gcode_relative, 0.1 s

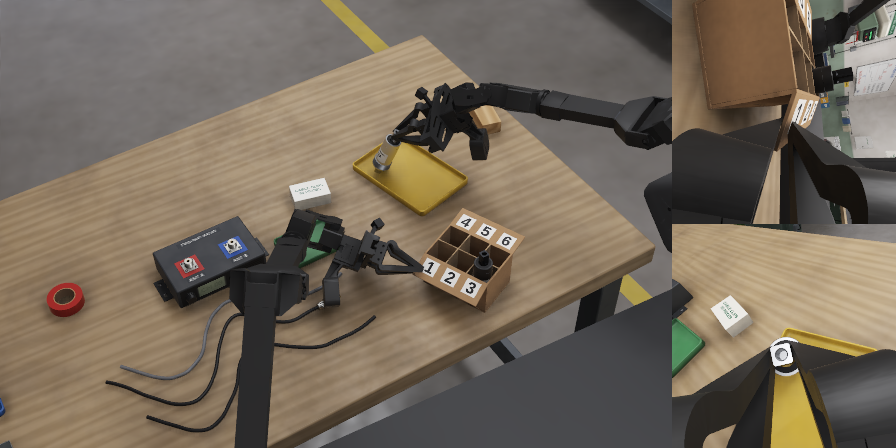R 654 -79 107, 52 61 -60, 76 -65 1, 13. L 386 35 60, -64 -72 -28, -53 15 83, 6. Camera -597 593 1357, 64 -27 -72, -44 -90 -5

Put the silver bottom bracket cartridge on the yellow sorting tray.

T1 G91 G1 X-2.3 Y-1.8 Z0.2 A-0.4 B0.1 C0.2 S8.1
T2 G91 G1 X0.0 Y-0.3 Z0.0 A0.0 B0.0 C0.0 S2.0
